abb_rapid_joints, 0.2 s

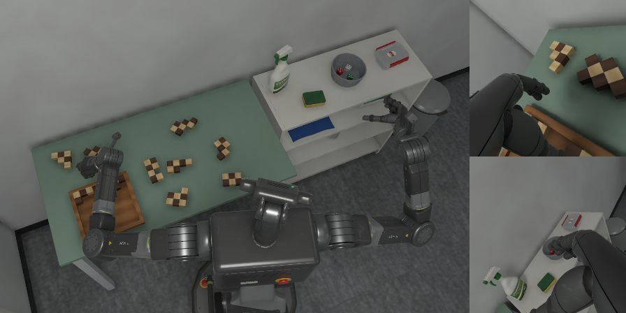R joints 7 62 44 126 -111 84 -88, 401 -421 471, 67 60 -44, 63 -77 -9, 96, tips 15 -12 123, 21 106 124, 4 106 125, -13 107 122, -28 104 102. L joints 13 56 -9 92 21 -89 77, 417 572 91, -1 0 -100, -30 -95 0, 95, tips 15 8 124, 24 -102 125, 6 -102 125, -10 -40 66, -22 -39 59. Torso joints 357. Base. Camera -336 146 1661, 44 -7 -89, -8 -100 3
T_ROB_R: MoveAbsJ [7.1,62.2,43.9,125.9,-111.4,83.7,-87.5], vmax, fine, tool0;
T_ROB_R: g_MoveTo 96.0;
T_ROB_R: Set_thumb [15.0,-12.1,123.0];
T_ROB_R: Set_index [21.1,105.8,124.2];
T_ROB_R: Set_middle [4.0,106.4,125.3];
T_ROB_R: Set_ring [-12.5,106.8,121.6];
T_ROB_R: Set_little [-28.1,104.4,102.2];
T_ROB_L: MoveAbsJ [13.3,56.4,-8.9,91.9,21.1,-89.3,77.1], vmax, fine, tool0;
T_ROB_L: g_MoveTo 95.1;
T_ROB_L: Set_thumb [15.0,8.3,124.2];
T_ROB_L: Set_index [23.7,-102.1,125.2];
T_ROB_L: Set_middle [6.5,-101.7,125.3];
T_ROB_L: Set_ring [-10.2,-40.3,65.6];
T_ROB_L: Set_little [-21.5,-39.3,59.4];
Set_torso [357.1];
Set_base [0.0,0.0,0.0];

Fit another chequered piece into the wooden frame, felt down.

T_ROB_R: MoveAbsJ [7.2,62.3,43.9,125.9,-111.4,83.7,-87.4], vmax, fine, tool0;
T_ROB_R: Set_thumb [14.9,-12.0,123.1];
T_ROB_R: Set_index [21.1,105.6,124.3];
T_ROB_R: Set_middle [3.9,106.3,125.3];
T_ROB_R: Set_ring [-12.6,106.7,121.6];
T_ROB_R: Set_little [-28.2,104.3,102.2];
T_ROB_L: MoveAbsJ [10.1,60.2,-7.9,91.0,25.9,-80.0,70.4], vmax, fine, tool0;
T_ROB_L: Set_thumb [15.4,8.2,124.2];
T_ROB_L: Set_middle [6.5,-101.9,125.2];
T_ROB_L: Set_ring [-10.2,-40.4,65.8];
T_ROB_L: Set_little [-21.1,-39.1,59.6];
Set_base [0.1,-0.1,0.0];
